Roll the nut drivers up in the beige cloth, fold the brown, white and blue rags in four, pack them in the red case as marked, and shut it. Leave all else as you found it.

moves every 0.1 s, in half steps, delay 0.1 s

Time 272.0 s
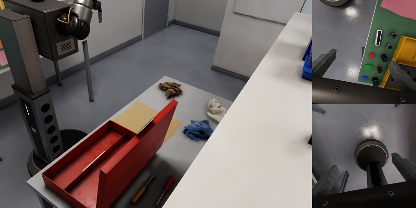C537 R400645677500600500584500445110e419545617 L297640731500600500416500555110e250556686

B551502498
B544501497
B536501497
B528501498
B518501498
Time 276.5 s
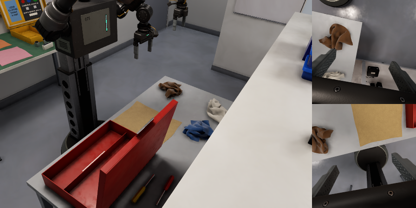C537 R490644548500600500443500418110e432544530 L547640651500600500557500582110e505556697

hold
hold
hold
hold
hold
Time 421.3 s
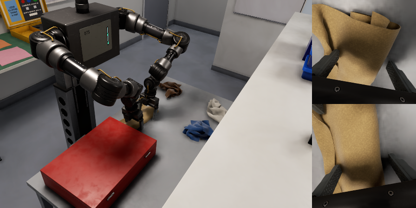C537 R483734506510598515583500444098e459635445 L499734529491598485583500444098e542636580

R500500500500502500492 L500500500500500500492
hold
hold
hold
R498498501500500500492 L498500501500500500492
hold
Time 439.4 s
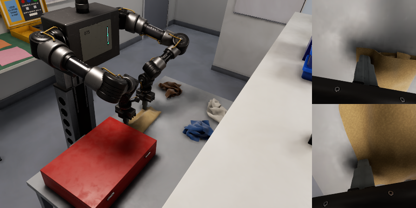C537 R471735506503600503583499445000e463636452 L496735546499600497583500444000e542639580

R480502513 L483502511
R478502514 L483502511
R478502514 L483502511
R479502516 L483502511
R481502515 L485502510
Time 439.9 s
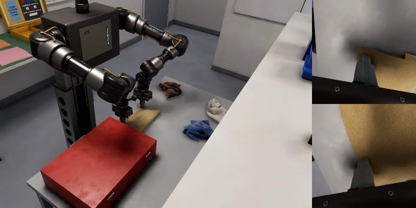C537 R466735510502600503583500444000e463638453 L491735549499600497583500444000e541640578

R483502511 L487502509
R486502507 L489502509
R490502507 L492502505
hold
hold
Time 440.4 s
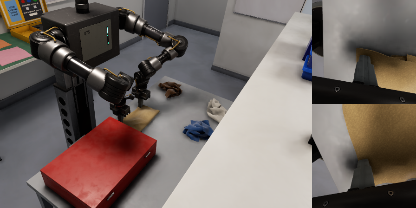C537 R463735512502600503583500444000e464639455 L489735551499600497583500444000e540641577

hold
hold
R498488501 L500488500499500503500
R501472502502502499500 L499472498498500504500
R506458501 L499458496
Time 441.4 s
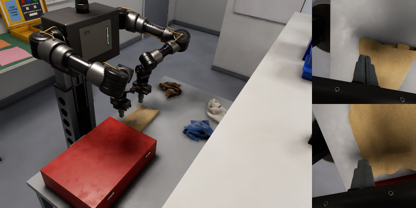C537 R464725512504600505583500444000e465631454 L489725549496600494583501444000e543633578

R541488485 L519488456498500501500
R547490484502500499511 L524490449497500502508
R546494482503500498500e493482486 L523494451
R537496488e494488487 L520496461497500502500
R522498493 L511498476
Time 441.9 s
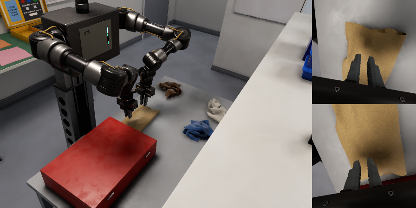C537 R475721509505600508583500444015e463626449 L494721537494600492583501444014e543629577

hold
hold
hold
R487504502498500501505 L494502516502500496506
R474508500495500503511 L488508529506500494511
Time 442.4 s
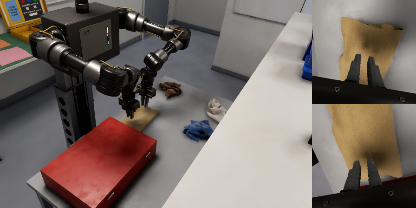C537 R477721508505600508583500444015e463626449 L495721536493599492583501444014e543629577

R466512503492500505500 L483512540508500495500e492504481
R463514505492500505505 L480514542508498495508e489506476
R466518506492500505500 L484516537507498493500
R473520503493500504500 L487520528507500493500
R485522503 L489524517
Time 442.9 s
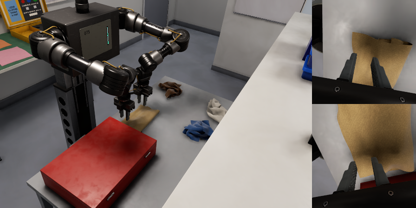C537 R468725509501600502583500444031e465628453 L491725545499600498583499445030e541630573

R491526501498500501500 L494528509
R494532502 L496532505
R497534502 L497534502
R499530503 L498530501
R498522501 L498522501
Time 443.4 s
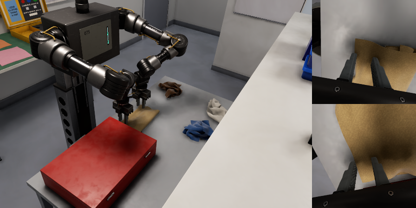C537 R466732509500600500583500444031e465635455 L490733547500600500583500444030e539637571

R498512501 L500512500
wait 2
R500500500
hold
R500502500
R500504500 L500502500
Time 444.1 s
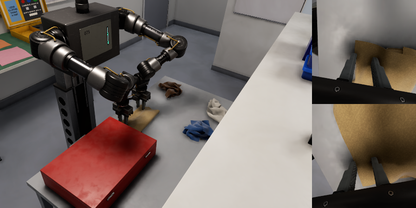C537 R466735510500600500583500444031e464637455 L490735547500600499583500444030e539640572

R500504500 L500504500
R500504500 L498506501
R500504500500500500494 L500506500500500500494
R502506499 L502506499
R503506498500500500490 L503506498500500500490
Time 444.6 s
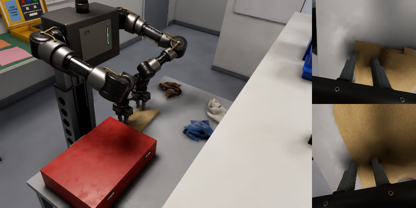C537 R466736510500600500583500444031e464638456 L490736547500600499583500444025e539640572

R505504497 L505504497
R506504494500500500493 L507504496500500500494
R506504494 L507504496
R506504494500500500495 L507504496500500500495
R507504496 L507504496
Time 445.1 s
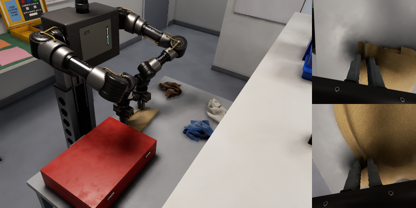C537 R467736509500600501583500444010e464638455 L490736546500600500583500444011e539640573

R507504496499500498497 L508504497500500500497
L508504497
R504504495 L507504496499500498495
R506504494500500500495 L505504497
L503504498
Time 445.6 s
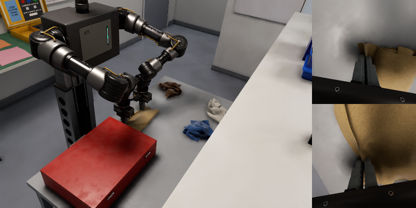C537 R468736508501600500583500444002e464638455 L492736546500600499583500444002e539640573

hold
hold
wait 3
R502496496498500501500 L503496498
R502486496 L505486497502500499500
R505476497 L505474497
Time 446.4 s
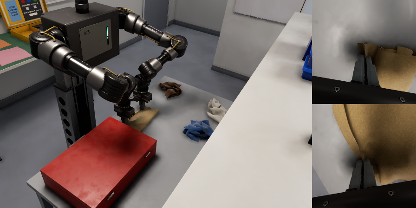C537 R469735508500600500583500444002e464637454 L492735545500600499583499444002e539640573

R503468498 L502468496501500502500
R505464497499500503500 L504464495502500503500
R507464496501500504500 L507464496
R510464493503500505500 L510462493502500503500
R512462492503500505500 L512464492503500505500
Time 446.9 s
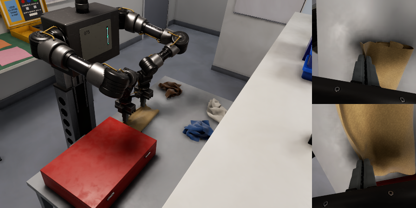C537 R470728507499600500583501444002e465631454 L493727544499600501583501444002e541633572

R513462491503500505500 L515464490503500505500
R515464490503500505500 L517464489503500505500
R520466487503500505500 L518464488503500505500
R523466485503500505500 L521466484504500507500
R528466481504500507500 L526468481504500507500
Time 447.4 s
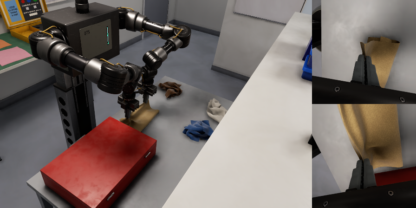C537 R473719505495600503583506444002e464623450 L497719542495600503583506444002e543624575

R529468479504500507500 L532468479504500507500
R532474476504502507500e495474489 L533472478504500507500
R535478477504502507500e497478492 L535478477504500507500
R535486477505500508500e498482497 L535486477504500507500e499478496
R535488477505500508500 L537490476504500507500
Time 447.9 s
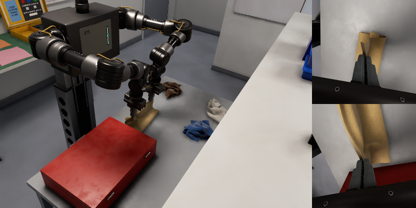C537 R481711499489599507582513444002e462617447 L505711537489599508582514445002e544617577

R536492474505500508500 L536490474505500508500
R537494476504500507500 L536494474505500508500
R539494475504500507500 L537494473505500508500
R539496475504500507500 L539498475506500506500
R541504471504500507500 L542504473506500506500
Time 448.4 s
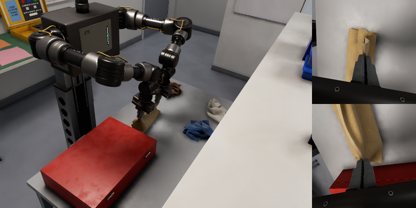C537 R491709493482598512581522445002e463614448 L514709530482598512581522446002e543614574

R544510469504500507500 L545510470503500505500
R549518468503500505500 L546518468503500505500
R547524469503500505500 L547522469503500505500
R538522475503500505500 L538522475503500505500
R528518481502500503500 L530518480502500503500
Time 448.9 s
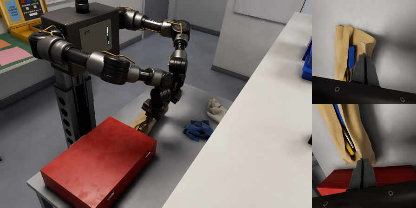C537 R502712485476596516579529446002e467617455 L526712522476596516580529447002e539617565

R517510489501500502500 L514510488501500502500
hold
L500500500
hold
hold
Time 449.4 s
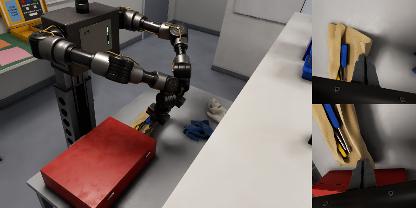C537 R506714483474595517579531447002e469620460 L530714520475595517579531447002e537618561

R508508495499500498500 L507508496499500498500
R516516487498500497500 L517516489498500497500
R523524485498500494500 L523524485497500495500
R527528482497500492500 L527528482497500495500
R527532482496500493500 L527532482497500495500
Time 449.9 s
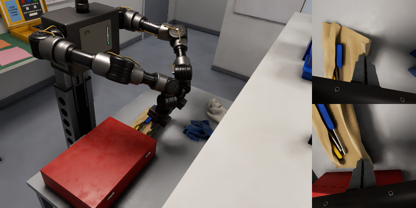C537 R509717481476596516579529446002e470622462 L532717518476596516580529447002e536620559

R525534484496500493500 L524534482496500493500
R522534486496500493500 L521536484496500493500
R518538488495500492500 L518538488495500492500
R517540489495500492500 L517540489495500492500
R517540489495500492500 L517540489493500490500
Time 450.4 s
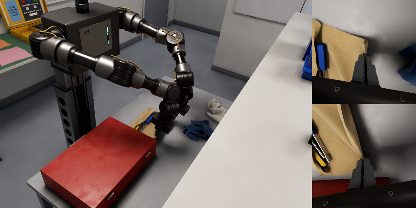C537 R515726477482598513581522445002e471629468 L538726514481597513581523446002e533627555

R513534491495500492500 L513534491495500492500
R510526493495500492500 L510526493495500492500
R505514497 L504514495
R502504499498500497500
R500500500
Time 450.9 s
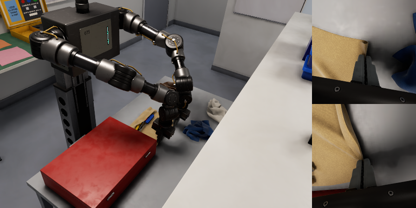C537 R518733475488599508582515445002e471634470 L541734512488599509582515445002e532632555

hold
hold
R500500500500500500510 L500498500500500500510
R500500500500500500515 L501498502499500498515
R500498500 L500498500
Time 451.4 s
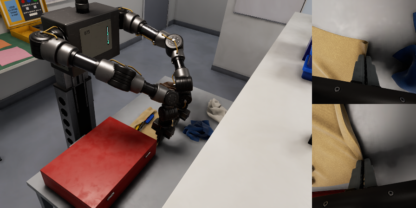C537 R518733475489599508582514445010e471634469 L541733512488599508582515445003e532632555

R500496500500500500509 L500496500500500500517
R500496500 L500494500
R497492499500500500507 L500492500499500498507
R494478502498500497500 L495478503495500496500e519472518
R490462507496500493507 L488460508494500494507e527460535
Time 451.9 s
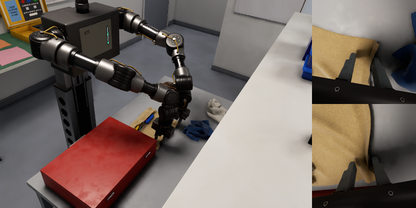C537 R518732475489599508582514445033e471633468 L541732512489599508582513445033e532631556

R488450510495500492500 L486448512495500492500e528456539
R485450510496500493500 L485450510496500493500e521462529
R490466507 L490468507497500495500
R495488503499500498500
hold
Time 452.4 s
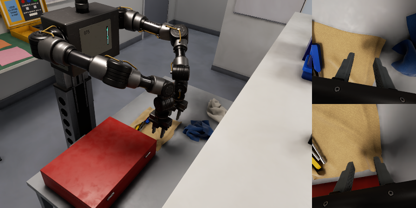C537 R515722477494600504583507444040e468623458 L539722514495600503583506444040e538621564

hold
hold
R486494512501500497512 L484494505498500501512
R473488525501500494525 L467488512496500501525
R461482535503500493500 L454484518493500500500
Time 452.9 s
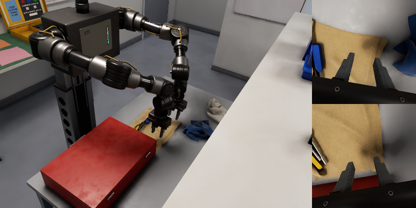C537 R514722478496600504583506444040e467623456 L537722514494600503583506444040e538621564

R454482542503500493535 L447482521491500501536
R449484546503500493500 L442484524491500501500
R450488547503500493519 L440486525493500500519
R450490547503500493500 L438490526493500500500
R452494543503500493505 L439494523493500500505e507498517
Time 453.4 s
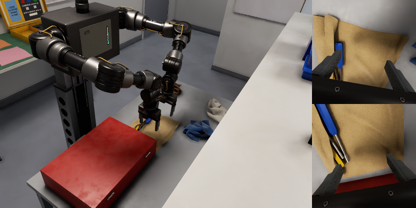C537 R503718488502600506583502444090e462621447 L524718519495600496583502444090e542620574

R455502541504500495500e493506490 L439504523494500502500
R459510539507500496506e496510493 L440510522495500503505
R460518538508500497500e494520494 L440518522496500505500
R462526537506500498505 L443524523496500505506
R469526530505500497500 L451526520494500506500
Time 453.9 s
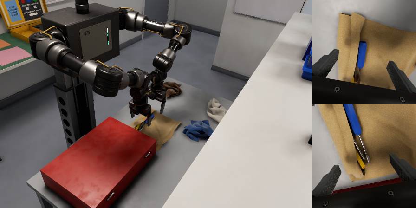C537 R492719498506599510583500444101e460624444 L509719525493599491583500444100e544622577

R476522523505500497500 L462522515493500504500
R487510513 L478512507
hold
hold
hold
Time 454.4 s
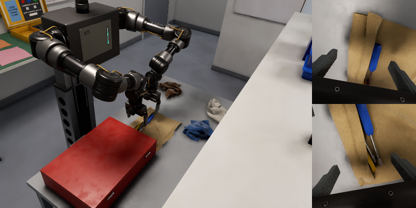C537 R487723503508599513583500444106e459629444 L501724528491599487583500444106e543628579

R502510499 L500508500
R502520499500500500497 L501520502500500500497
R499530498 L501530502
R500534500 L502534499
R500536500 L500534500
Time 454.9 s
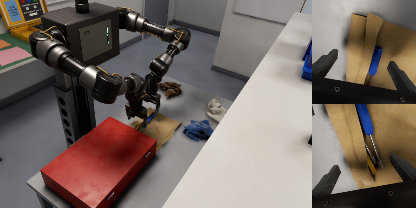C537 R487728503508599513583501444103e459631444 L501728528491599487583501444103e543631579

R500532500502500499497 L500532500
R497524499 L500524500
R499516498 L500516500
R500510500 L500508500
R500504500
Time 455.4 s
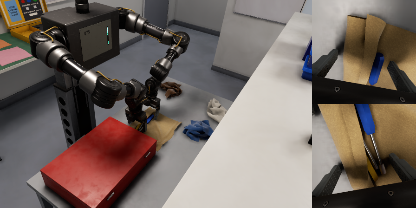C537 R487734503508599514583501444100e458637444 L501734528491599487583501444103e542636579

hold
R500498500499500498493 L500500500500500500493
hold
R498500501
R498500501
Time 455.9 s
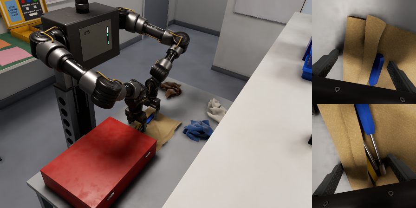C537 R487735503509599513583500444093e458637445 L501735528491599487583501444096e542637579

R498500501501500502494 L498500501500500500493
R498500501
R497500502500500500493 L497500502500500500494
R495500503 L497498502
R495500503500500500493 L495498503500500500494
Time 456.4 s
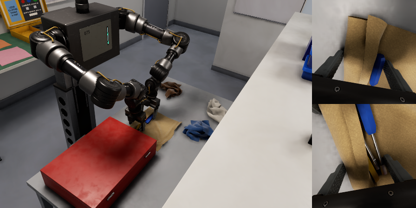C537 R487735503509599514583500444080e458638445 L501735529491599487583501444083e542637579

R495500503 L495500503
R495498503500500500494 L495500503500500500494
R495498503 L497500502
R495500503 L497500502
hold
